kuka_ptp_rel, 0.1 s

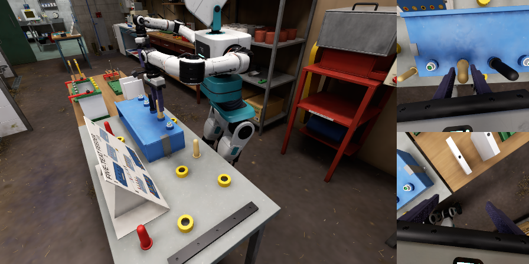R joints 138 75 -121 100 -76 103 53, 400 -439 275, 0 0 -100, -50 -87 0, 128. L joints 98 29 -92 103 -83 90 93, 429 92 178, 0 0 -100, 32 -95 0, 42. Torso joints 359. Base. Camera 529 1015 643, -26 -78 -57, -94 34 -4

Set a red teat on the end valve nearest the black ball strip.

L: PTP_REL {A1 1.33, A2 0.10, A3 1.06, A4 -0.49, A5 1.51, A6 1.47, A7 -0.38}
L: GRIP(47.6)
